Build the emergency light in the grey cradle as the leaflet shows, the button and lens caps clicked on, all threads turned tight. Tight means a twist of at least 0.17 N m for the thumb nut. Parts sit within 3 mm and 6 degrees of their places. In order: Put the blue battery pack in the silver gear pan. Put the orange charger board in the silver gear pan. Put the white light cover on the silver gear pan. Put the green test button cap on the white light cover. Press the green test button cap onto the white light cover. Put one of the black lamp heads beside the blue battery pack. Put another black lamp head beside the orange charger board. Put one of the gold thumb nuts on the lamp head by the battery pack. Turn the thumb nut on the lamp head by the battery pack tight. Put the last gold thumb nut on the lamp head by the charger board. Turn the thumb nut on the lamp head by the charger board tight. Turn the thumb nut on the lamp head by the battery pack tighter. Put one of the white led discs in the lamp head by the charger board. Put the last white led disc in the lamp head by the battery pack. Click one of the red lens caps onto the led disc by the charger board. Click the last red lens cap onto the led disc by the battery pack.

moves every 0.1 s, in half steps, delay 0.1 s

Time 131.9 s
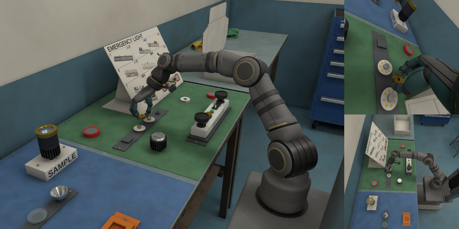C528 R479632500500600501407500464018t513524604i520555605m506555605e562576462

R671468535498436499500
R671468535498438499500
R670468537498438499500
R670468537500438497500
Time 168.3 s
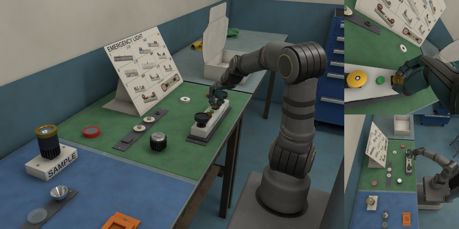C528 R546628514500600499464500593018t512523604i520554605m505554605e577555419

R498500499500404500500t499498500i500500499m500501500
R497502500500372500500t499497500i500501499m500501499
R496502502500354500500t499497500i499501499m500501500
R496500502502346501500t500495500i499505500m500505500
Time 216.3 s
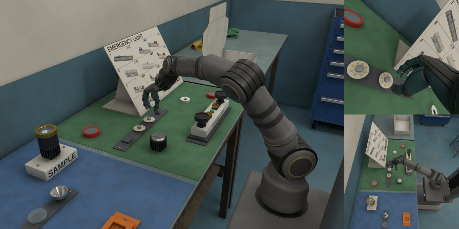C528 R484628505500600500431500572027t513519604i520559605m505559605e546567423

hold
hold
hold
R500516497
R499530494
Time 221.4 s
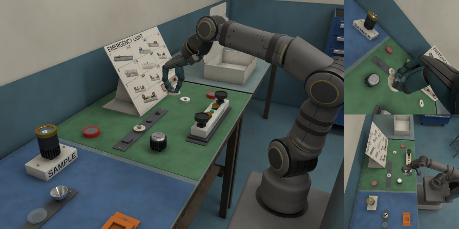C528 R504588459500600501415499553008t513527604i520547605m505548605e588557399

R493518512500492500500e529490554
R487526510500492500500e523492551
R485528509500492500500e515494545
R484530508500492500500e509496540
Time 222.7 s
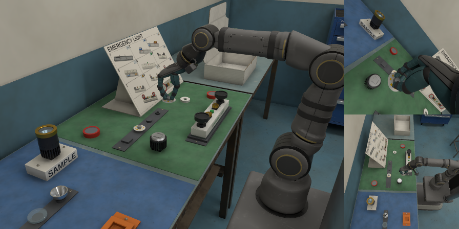C528 R501595461500600500410500545008t513527604i520547605m505548605e594555415

R566520585500510500500
R581526604500512500500
R591530617500512500500
R596532621498514499500
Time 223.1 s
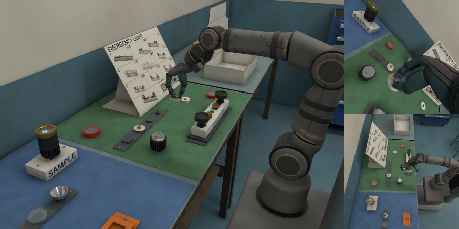C528 R508598472500600500412500548008t513527604i520547605m505548605e595555415

R596532624500514500500
R596532624500514500500
R596532624501514498500
R597532622501514498500
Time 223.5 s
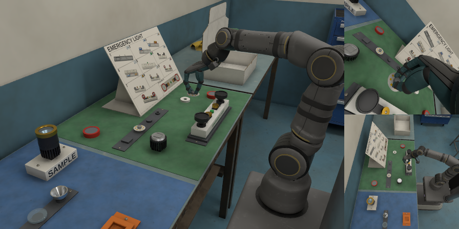C528 R523603491500600500416500554008t513527604i520547605m505548605e594555417

R597532622501514498500
R597532622500514500500
R596532621500514500500
R591532617501514498500
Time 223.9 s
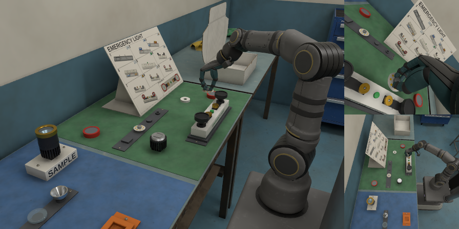C528 R539608510500600499420500560008t513527604i520547605m505548605e587554424

R577534599501512498500
R559536574
R535528546
hold
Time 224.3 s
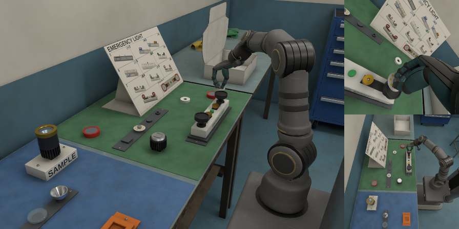C528 R552613527500600499424501566008t513527604i520547605m505548605e577557435

hold
R500502500
hold
hold
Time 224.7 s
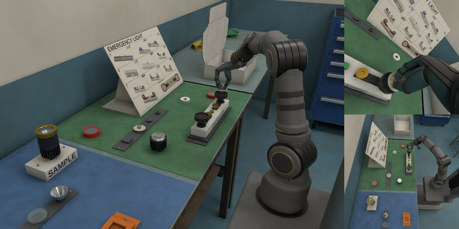C528 R554615530500600499425501566008t513527604i520547605m505548605e576557437

R496508499501502498500
R494516498
R494524498
R497528498
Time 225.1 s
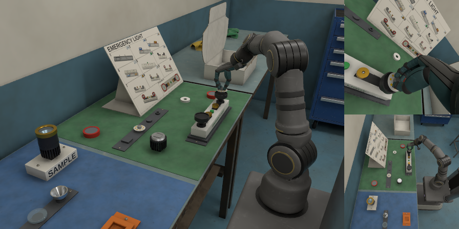C528 R554616529501600500425501566008t513527604i520547605m505548605e576557437

R498522499
R500514500
hold
hold
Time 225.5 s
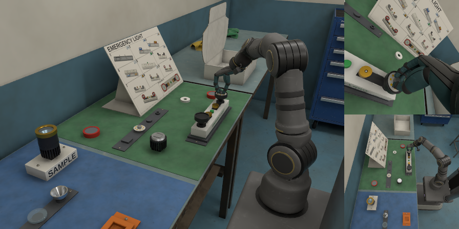C528 R553620529501600500425501567008t513527604i520547605m505548605e576557437

Rt500507498i499496499m500496498
R499500502t500503499i500499499m500499499
Rt500499500i500501500m500501500
Rt500499500i500502500m500501500
Rt500498500i500502500m500502500
Rt500498500i500503500m500503500
Rt500495500i500508500m500507500
Rt500496500i500510500
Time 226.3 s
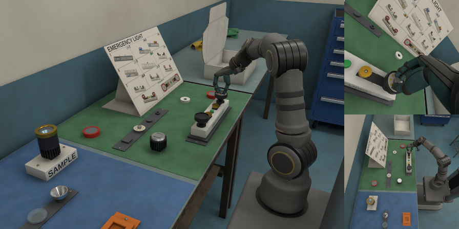C528 R553620529501600500425501567016t513523604i520551605m505553605e576557437

Ri499509500
R500496500i500504500
R500488500
R483482492t500498500i500504500m500503500
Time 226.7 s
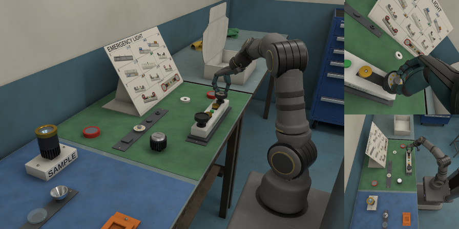C528 R553620529501600500425501567024t513520604i520558605m505557605e576557437

R455478480500498500500t500499500i500502500
R420486462i500501500
R390498446500496500500
R370512436500496500500
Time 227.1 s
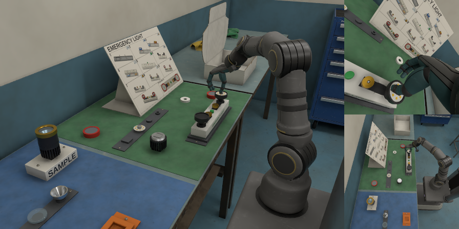C528 R546617526501600500425501566028t512520604i520560605m505559605e577557435

R361518431i500499500
R358520429502496501500
R358520429502494501500
R358520429
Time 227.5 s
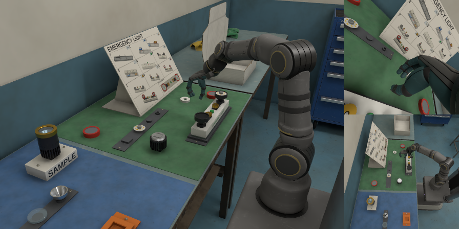C528 R525620515501600500424501565027t512519604i520559605m505560605e577556430

R358520429499494502500
R356520430
R356520430499496502500
R356520430502496501500
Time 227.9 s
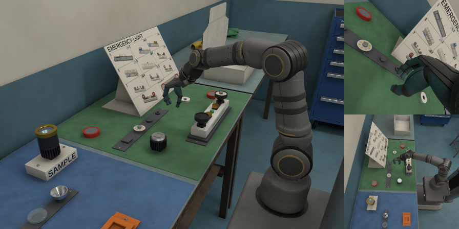C528 R502623503501600500422500563027t512519604i520559605m505560605e572556429

R359520430502494501500
R374524437
R398530448499496502500
R430528466
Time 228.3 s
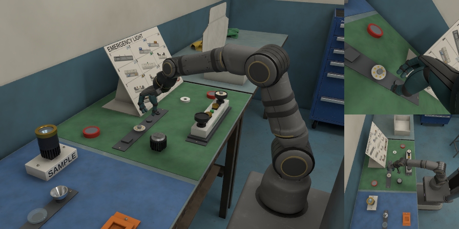C528 R481626492501600501420500561027t512519604i520559605m505560605e561559429

R464520482
hold
hold
hold
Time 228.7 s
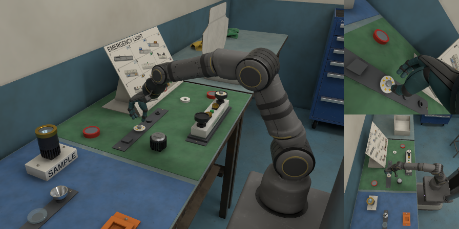C528 R474630489500600500420500560027t512519604i520559605m505560605e556562429

hold
hold
hold
R500498503
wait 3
R501516498
R502532494500498500500
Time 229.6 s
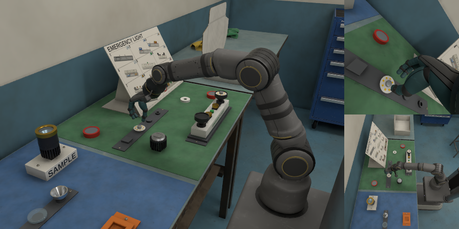C528 R474629489500600500420500560027t512519604i520559605m505560605e556562429

R502544494
R501542496t500502500i500499500m500498500
R500530500t500505500i500496500m500496500
Rm500496500
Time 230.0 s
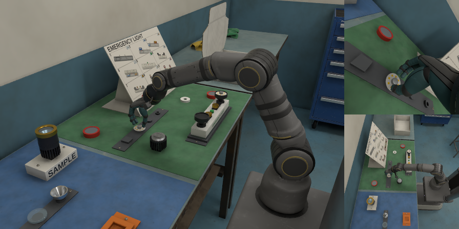C528 R474636488500600500419500559026t512520604i520558605m505559605e555562429

Rt500504500i500496500m500496500
Rt500504500i500496500m500496500
Ri500496500m500496500
Rt500504500i500496500m500496500
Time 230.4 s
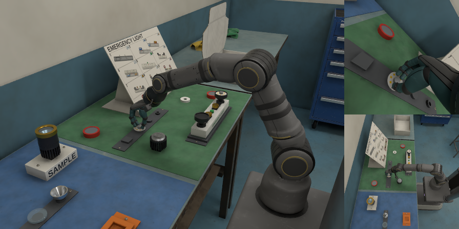C528 R474637488500600500420500559016t513525604i520553605m505554605e555563429

Rt500504500i500496500m500496500
Rt500504500i500496500m500496500
Rt500499500i500501500m500495500
Rt500504498i499499499m500499499
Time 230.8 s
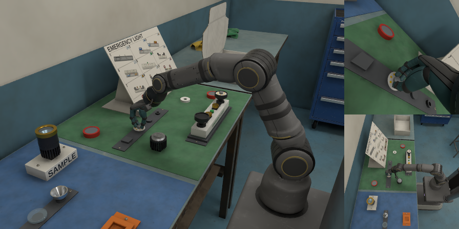C528 R474637488500600500420500559010t513527605i520550605m505550606e555563429

R500498500t501509497i499497499m500498498
R500492500t501511497i499496499m500498498
R514476498t501508498
R542458495500502500500
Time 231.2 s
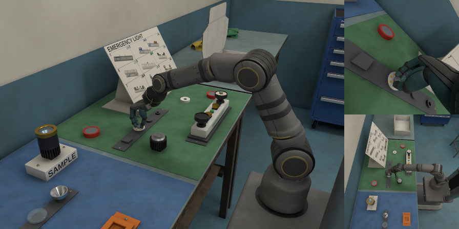C528 R474636488500600500419500559009t513529604i520551605m505550605e555563429

R576444491500504500500
R608438486500506500500
R629438482498506499500t500507498
R640438481500506497500t500508497i499495498m500496498
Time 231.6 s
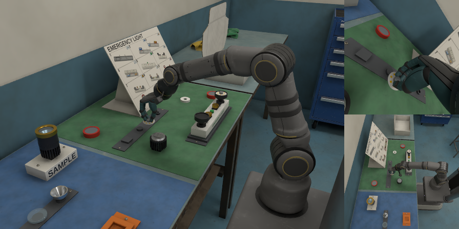C528 R486628487500600501421499561009t513529604i520551605m505550605e564558427

R643440480500506497500t500509497i499494498m500495498
R643440480500506497500
R643440480498508499500t501510497e657514476
R643442480
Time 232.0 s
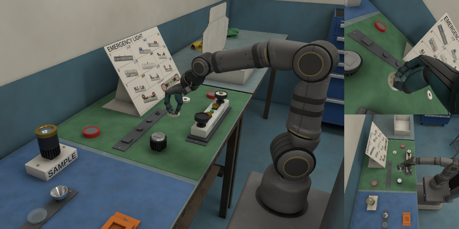C528 R508619484500600501423500563009t512529604i520550605m505550605e588554423

R628460483500506497500
R598494488498504496500
R562516493
R531520496
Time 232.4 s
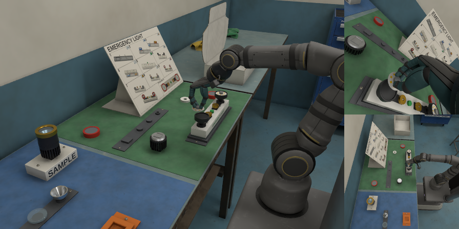C528 R527613481501600500425500566009t512529604i520550605m505550605e609559418

hold
hold
hold
R499500502500502500500
hold
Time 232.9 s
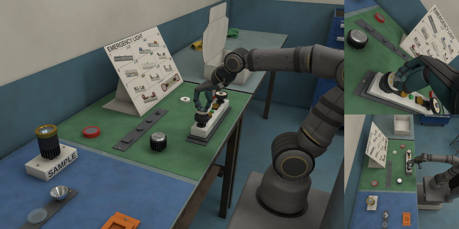C528 R530615481501600500425501566009t512529604i520550605m505550605e612560417

hold
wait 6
R497508500
R497516500499500502500
R497526500
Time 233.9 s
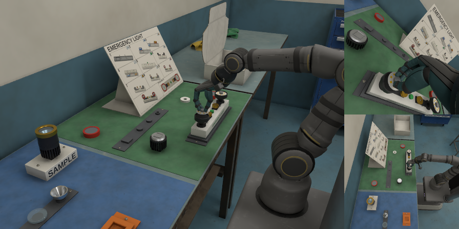C528 R530616481501600500425501566009t512529604i520550605m505550605e612560417

R499530502
R499524502
hold
hold
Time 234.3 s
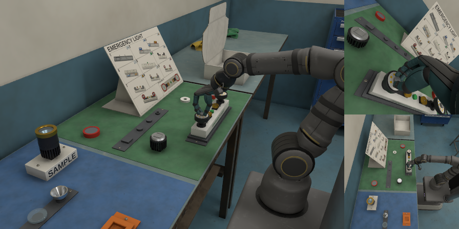C528 R530620481501600499425501566009t512529604i520550605m505550605e611559417

hold
R499500502t502507498i499496499m500496498
Rt501502500i500499500m500499500
Rt500499500i500501500m500501500
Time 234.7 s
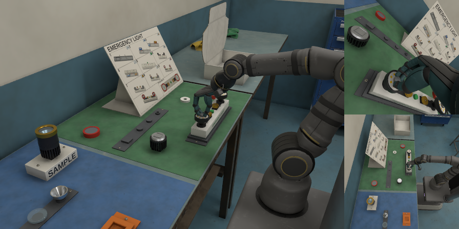C528 R530620481500600499425501566009t513528604i520550605m505550605e611559417

Rt500499500i500501500m500502500
Rt500498500i500502500m500502500
Rt500498500i500503500m500503500
Rt500496500i500505500m500504500
Rm500503500
Rt500496500i500504500
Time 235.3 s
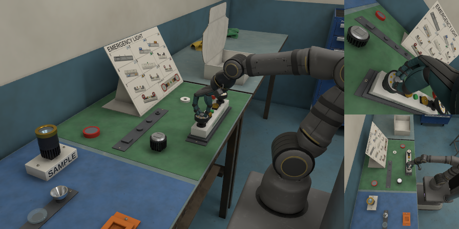C528 R530620481501600499425501566016t512525604i520553605m505553605e611559417

R499496502
R499488502t500500499
R505474517t500495500i500505500m500506500
R511458544502502501500t500490500i500510500m500512500
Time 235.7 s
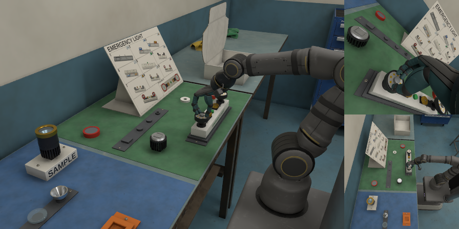C528 R530620481501600499425501566021t512522604i520557605m505555605e611559417

R521458583502506501500t500484500i500515500m500516500
R530472620500510500500t500482500i500517500m500518500
R539492648500514500500t500484500i500515500m500516500
R543506661500516500500e410480559
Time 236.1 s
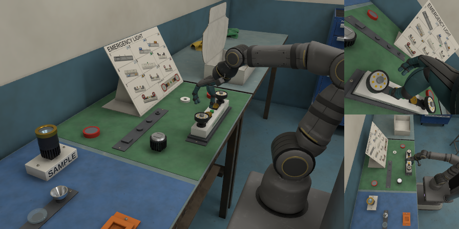C528 R532614490500600499427500568050t512508604i520572605m505571605e608558420

R540510649500514500500m500505500e388482549
R534500618503512500500e366486524
R523496590506508499500e347494507
R519494573506506499500e359506508
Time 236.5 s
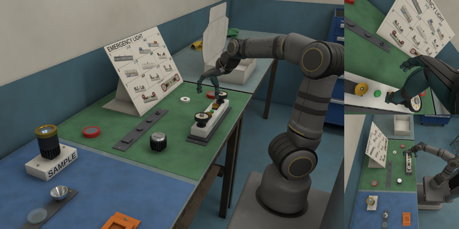C528 R539615514500600497432502573070t512498604i520581605m506581605e592555428

R515504568503506500500e381516526
R515508568502506501500e407524541
R522506591502508501500
R530506623502510501500
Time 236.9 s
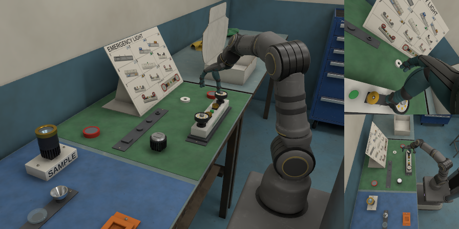C528 R541614525500600499435501576071t512498604i520581605m506581605e572557430

R538508652502514501500
R542518663500514500500
R543540656500514500500
R541566639502512501500
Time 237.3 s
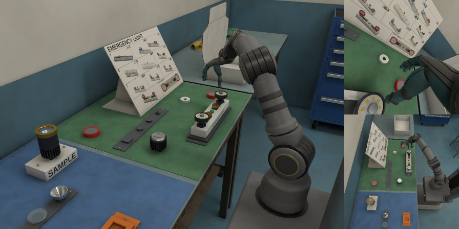C528 R546615546500600500440500580071t512498604i520581605m506581605e560567449

R529586602502510501500
R519590563
R509568530
hold
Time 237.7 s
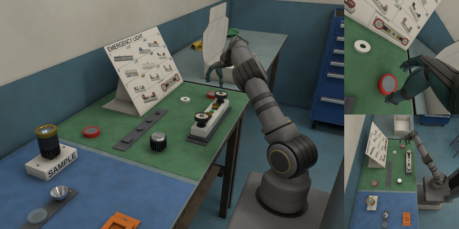C528 R552627564500600499444501583071t512498604i520581605m506581605e562581466

R500514503
hold
hold
hold
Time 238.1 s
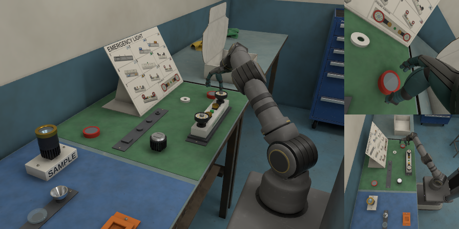C528 R552632566500600500444500583071t512498604i520581605m506581605e562582468

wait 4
R496514499
R494530501500502500500
R494542501e486510502
R497540500t500504500i500497500m500497500e488510503
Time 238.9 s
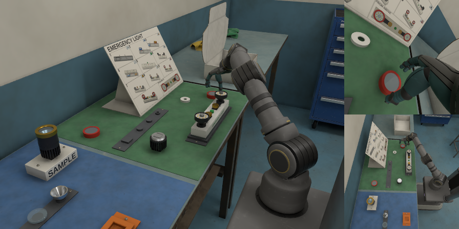C528 R552633565500600500445500583071t512498604i520581605m506581605e561582467

R500530500t500510500i500491500m500492500
Rt500513500i500487500m500488500
Rt500513500i500488500m500488500
R498500499t500501500i500500501m500498500
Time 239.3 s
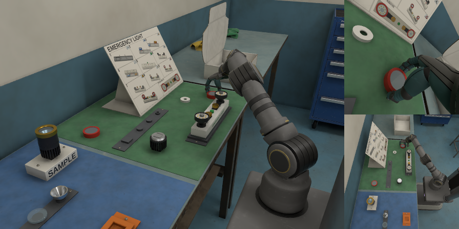C528 R551639566500600500445500584056t512505604i520573605m506574605e560584468

Rt501509500i499498500
Rt501517499i499495500m500496499
Rt501521498i499491499m500492498
Rt501519498i499490499
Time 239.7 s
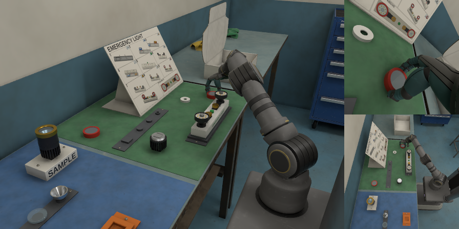C528 R551639565500600500445500584053t513507604i520573606m506574605e560584468

Rt501520497i499488499m500489498
hold
R501480498m500490499
R499450494
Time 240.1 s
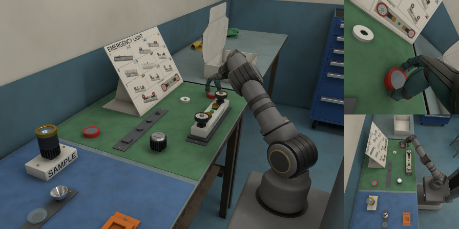C528 R551639565500600500445500584052t512508604i520572605m506573605e560584468

R501414476
R502390448
R504384414
R505398384e501408386
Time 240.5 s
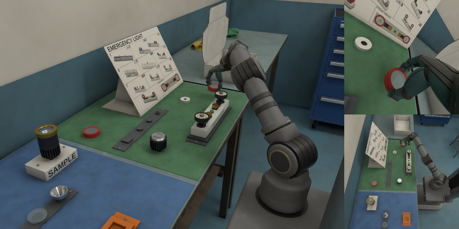C528 R552626561500600500445500584052t512508604i520572605m506573605e560579464

R506414363e514406366
R507428353497500500500e538410354
R508456364e560424369
R506494393
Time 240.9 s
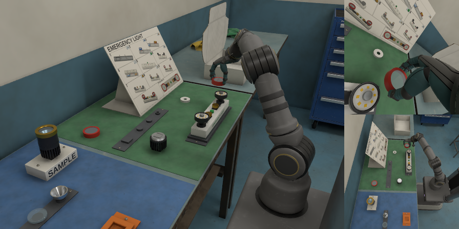C528 R553611538500600501445499584052t512508604i520572605m506573605e565561439

R504522430
R501524463
R500514484497498500500
hold
